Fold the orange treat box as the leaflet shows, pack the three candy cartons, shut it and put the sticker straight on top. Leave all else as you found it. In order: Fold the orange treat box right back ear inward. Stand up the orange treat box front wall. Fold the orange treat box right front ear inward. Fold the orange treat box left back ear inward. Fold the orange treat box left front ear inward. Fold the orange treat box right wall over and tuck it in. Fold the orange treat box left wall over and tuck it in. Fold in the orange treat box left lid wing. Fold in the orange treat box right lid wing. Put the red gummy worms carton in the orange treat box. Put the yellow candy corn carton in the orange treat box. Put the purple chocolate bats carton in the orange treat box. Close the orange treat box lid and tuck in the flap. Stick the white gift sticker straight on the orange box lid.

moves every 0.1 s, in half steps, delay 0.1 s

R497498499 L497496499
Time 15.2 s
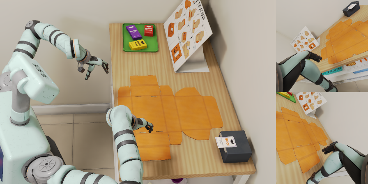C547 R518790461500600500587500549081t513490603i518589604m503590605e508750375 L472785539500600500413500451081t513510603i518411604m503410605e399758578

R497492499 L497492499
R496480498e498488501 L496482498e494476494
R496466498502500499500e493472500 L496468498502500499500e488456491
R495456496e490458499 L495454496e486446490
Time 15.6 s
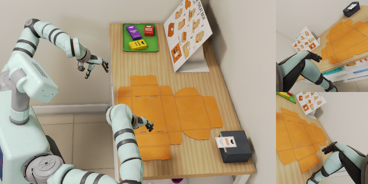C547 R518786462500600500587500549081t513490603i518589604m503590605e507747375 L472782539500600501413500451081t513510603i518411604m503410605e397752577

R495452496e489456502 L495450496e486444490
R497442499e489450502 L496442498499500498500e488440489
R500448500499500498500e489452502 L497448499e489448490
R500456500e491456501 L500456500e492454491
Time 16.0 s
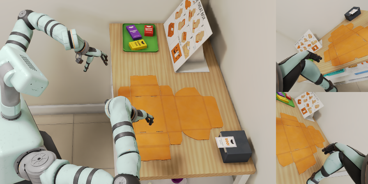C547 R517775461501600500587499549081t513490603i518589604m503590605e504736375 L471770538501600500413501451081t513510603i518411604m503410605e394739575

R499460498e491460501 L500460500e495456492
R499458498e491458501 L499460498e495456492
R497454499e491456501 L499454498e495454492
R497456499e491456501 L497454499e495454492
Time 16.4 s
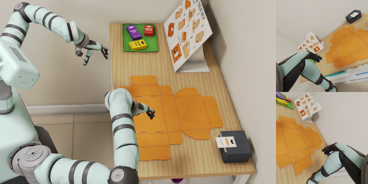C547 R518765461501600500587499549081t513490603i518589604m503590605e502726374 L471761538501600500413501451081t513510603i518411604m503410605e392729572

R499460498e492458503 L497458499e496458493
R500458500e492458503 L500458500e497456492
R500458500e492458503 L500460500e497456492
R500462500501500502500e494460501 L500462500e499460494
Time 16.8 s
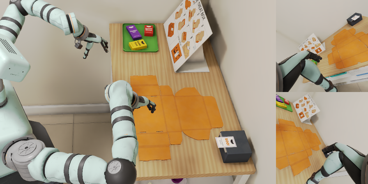C547 R518757461501600500587499549081t513490603i518589604m503590605e500716374 L471752538501600500413501451081t513510603i518411604m503410605e391718571

R500460500e494458501 L499458498500500500500e499458494
R499460498500500500500e495458503 L499460498e499456494
R497468499e495460503 L498470501e499460494
R498482501e498474504 L498482501e500474496
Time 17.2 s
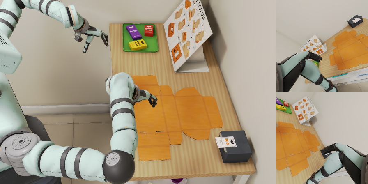C547 R518749461500600500587500549081t513490603i518589604m503590605e498709374 L472745539500600500413501451081t513510603i518411604m503410605e390711570

hold
L500496500500500500500
R499496498500500500500
R499494498 L498494497500500500500
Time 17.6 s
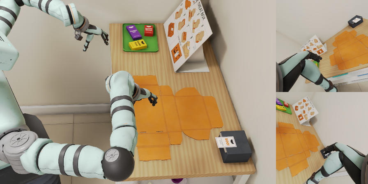C547 R518749462500600500587500549081t513490603i518589604m503590605e498705375 L472744539500600500413500451081t513510603i518411604m503410605e390708569

hold
B500501499
B502506496
B505515489
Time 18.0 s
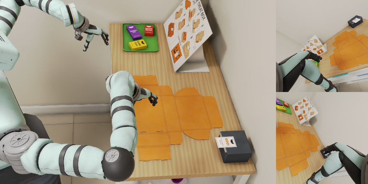C547 R518749461500600500587500549081t513490603i518589604m503590605e498705375 L472744538500600500413500451081t513510603i518411604m503410605e390707569

B508525482
L497500514 B512534475
B515542470
B517550465
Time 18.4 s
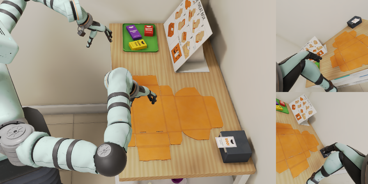C547 R517749467500600500591500542081t513490603i518589604m503590605e490705383 L476743548500600500409500458081t513510603i518411604m503410605e397708585

R497496502 B519555460
B521558457
B522561456
B522562455
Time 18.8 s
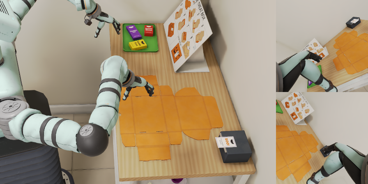C547 R515748478500600500595500530081t513490603i518589604m503590605e477705397 L485743563500600500405500470081t513510603i518411604m503410605e411708610

B522561455
B521558457
B519554461
B517549465
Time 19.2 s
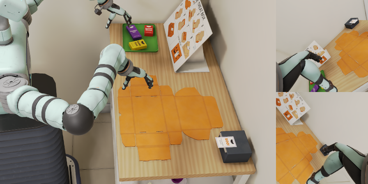C547 R515748490500600500599500517081t513490603i518589604m503590605e467705414 L497744578500600500402500483081t513510603i518411604m503410605e429708633

B515542470
B512533475
B508524482
B505515489
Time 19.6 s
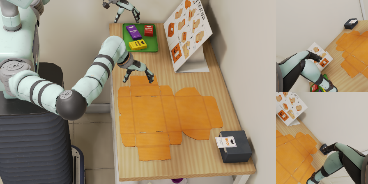C547 R515748496500600500600500510081t513490603i518589604m503590605e462705422 L504744585500600500401500490081t513510603i518411604m503410605e440707644

hold
hold
B500500500
L502496496
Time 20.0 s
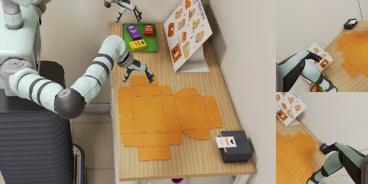C547 R515748495500600500600500508081t513490603i518589604m503590605e461705425 L505743584500600500400500491081t513510603i518411604m503410605e443707647

L517500494500504496500
L542502481501510490500e537532480
L566506462503516486500e557558467
L585514447501518483500e566584454
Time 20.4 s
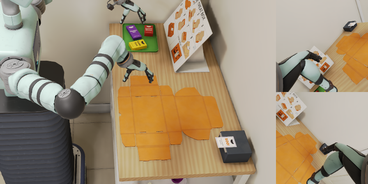C547 R515748496500600500600500508081t513490603i518589604m503590605e461705425 L514744580506600501400506498081t513510603i518411604m503410605e451714643

L596526443498514482500e567610442
L599550450497508483500e560634430
L592580466495502489500e542652420
L579612486494494499500e521660412
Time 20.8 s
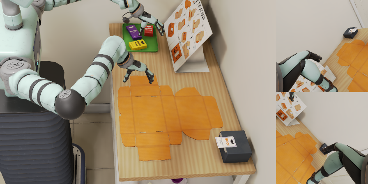C547 R515749496500600500600500508081t513490603i518589604m503590605e461705425 L534753570515599499401515506081t513510603i518411604m503410605e461733632

L557644505496486509500e498654409
L527668514500484519500e478640412
L501668513503486524500e465616418
L480650510503490524500e464588431
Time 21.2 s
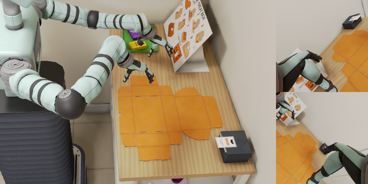C547 R515748496500600500600500508081t513490603i518589604m503590605e461705425 L544790572501600498400501495081t513510603i518411604m503410605e460771609

L473614505503492520500e469560451
L479564501502496511500e482532471
L491522501
L497502502
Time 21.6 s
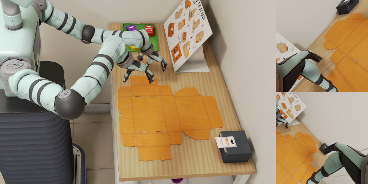C547 R515748496500600500600500508081t513490603i518589604m503590605e461705425 L540807572491600499401491492081t513510603i518411604m503410605e456779602

hold
hold
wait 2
L496494500
L496492500
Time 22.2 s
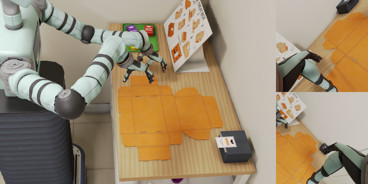C547 R515748496500600500600500508081t513490603i518589604m503590605e461705425 L540807572492600499401492492081t513510603i518411604m503410605e455780602

L497494502
hold
L497496502501500502500
hold
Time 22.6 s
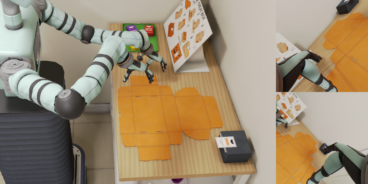C547 R515748496500600500600500508081t513490603i518589604m503590605e461705425 L540806572491600499401491492081t513510603i518411604m503410605e455779602

hold
R496502505502500503500
R492512510506500510500
R489522516511498517500
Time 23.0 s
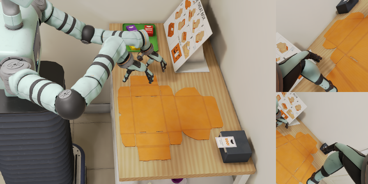C547 R515749496498600501600502508081t513490603i518589604m503590605e461705425 L540806572491600500401491492081t513510603i518411604m503410605e455779602

R486530523516498523500
R481536530522498531500
R478538540529500539500e517530508
R475538546536502543500e517534508
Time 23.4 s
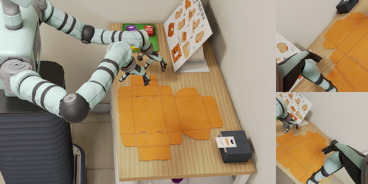C547 R510758504473595518596525512081t513490603i518589604m503590605e465712426 L540806572491600500401491492081t513510603i518411604m503410605e455780602

R474536554543504546500e519548507
R475526562551508551500e519560507
R480516571559516557500e518564510
R492496578570528563500e517572513
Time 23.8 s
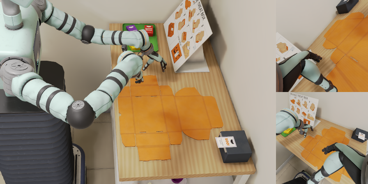C547 R505764516446570547584551520081t513490603i518589604m503590605e467720428 L539806572491600500401491492081t513510603i518411604m503410605e455779602

R508468585578542569500e514582515
R529436588588556584500e509594518
R551402579595568604500e505596523
R568388552595570620500e499596524
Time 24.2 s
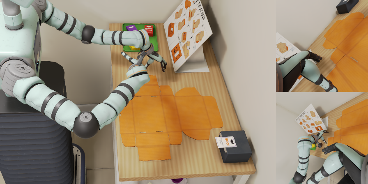C547 R512748538459480589548579539081t513490603i518589604m503590605e471742432 L540806572491600500401491492081t513510603i518411604m503410605e455780602

R579390517592560626500e494588525
R587404481593548631500e491580527
R596428450596538631500e486578527
R606460420603534632500
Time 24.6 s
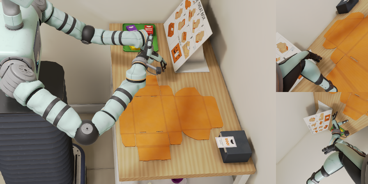C547 R534726534544427553496557582081t513490603i518589604m503590605e469758437 L540806572491600500401491492081t513510603i518411604m503410605e455780602

R617504392608536633500
R617550373609540630500e482558528
R604592365605546623500e484548527
R580622368597550614500e487538525
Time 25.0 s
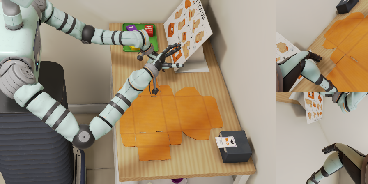C547 R562738506599490489508475596081t513490603i518589604m503590605e465770442 L540806572491600500401491492081t513510603i518411604m503410605e455779602

R551640381586552604500e492530521
R522644399573554596500e495522519
R498640417564552588500e495518519
R476628435557548580500e497514518
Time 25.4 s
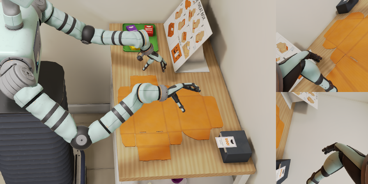C547 R568773482567569472569457558081t513490603i518589604m503590605e463776445 L540806572491600500401491492081t513510603i518411604m503410605e455780602

R459614450550544573500e498512515
R452596464540538565500e498510513
R452578476532534555500e500506512
R454562484524528546500
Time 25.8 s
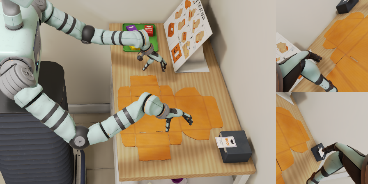C547 R557797474517598488596486523081t513490603i518589604m503590605e462779447 L540806572491600500401491492081t513510603i518411604m503410605e455780602

R459546488519522538500
R467534492513516529500
R475522497508512521500
R485510498505506511500
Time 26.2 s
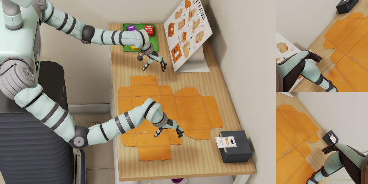C547 R549806472493600498599507509081t513490603i518589604m503590605e461780449 L540806572491600500401491492081t513510603i518411604m503410605e455780602

hold
hold
R498496501500500500500
hold
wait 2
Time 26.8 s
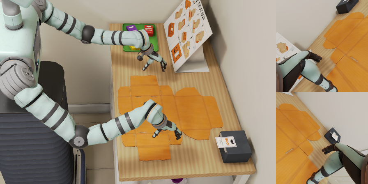C547 R549807472491600499599509509081t513490603i518589604m503590605e461780449 L540806572491600500401491492081t513510603i518411604m503410605e455780602

R497494502
R495492503
hold
hold
R496544500 L498544501
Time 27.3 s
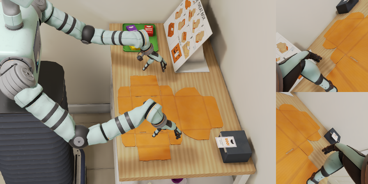C547 R548806472491600499599509509081t513490603i518589604m503590605e461780449 L540806572491600500401491492081t513510603i518411604m503410605e455780602

R496588500 L497590502499498498500
R498586501 L496590500
R497566502 L497568499
R497544502 L497546499
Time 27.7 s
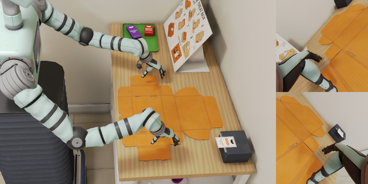C547 R548821472491600499599509509081t513490603i518589604m503590605e458784450 L539821572491600499401491491081t513510603i518411604m503410605e453783602

R497528502 L496528500
R497512502 L496512500
L496506500
R498504501
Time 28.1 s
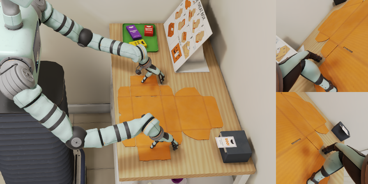C547 R548828472492600499599508509081t513490603i518589604m503591605e457785451 L539828572493600499401493491081t513510603i518411604m503409605e452784601

hold
R498502501
R492500505m501498501 L492500495m500501501
R480496513 L480498494m501501501
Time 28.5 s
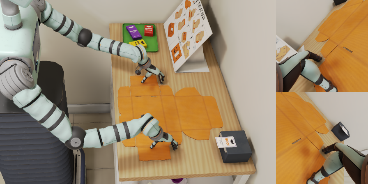C547 R547828473493600499599507509081t513490603i518589604m503591605e457785451 L539828572493600499401493491081t513510603i518411604m503409605e452784601

R456496525 L458498508m501503502
R435498536m501496501 L435498528m501505502
R429498542 L429498537
R433498539 L434500538m500505501e452526540
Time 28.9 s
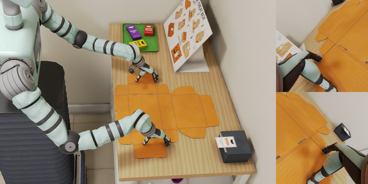C547 R536828479493600499599507509081t513490603i518590604m504590605e448793450 L528828576493600499401493491081t513510603i518411604m504409606e441792607

R439498535m500497501 L441500537m500504500
R447498533 L445500532
R451498528e473516502 L450500529
R452498525e475514501 L453500527
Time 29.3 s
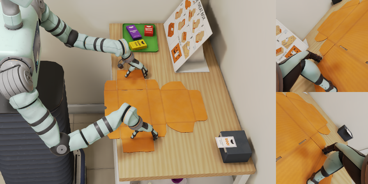C547 R524828486492600499599508509081t513490603i518590604m504589606e440798451 L516828583493600499401493491081t513510603i518411604m504411605e431797614

R455498523 L455500523m499502501
R459500521i501499500m500499500 L457500522
R464500518 L462500519
R466498514 L467500516
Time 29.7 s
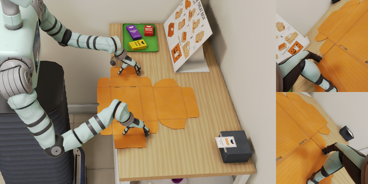C547 R516828490492600499599508509081t513490603i518589604m503589605e435800452 L508828586493600499401493491081t513510603i518411604m504410605e424799618

R471498511i500499501 L471500513m499504500
R476498508 L473500510
R480498505 L478500507
R483500503 L482500504
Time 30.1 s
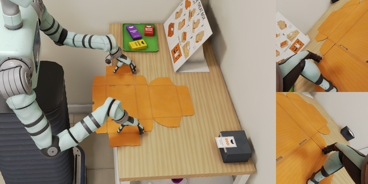C547 R510828492492600499599508509081t513490603i518589604m503589605e430803452 L502828589493600499401493491081t513510603i518411604m503411605e418800620

R489500502m501499500
hold
hold
hold
R535472488518504498500m500499501 L492468476513510494500m500502501
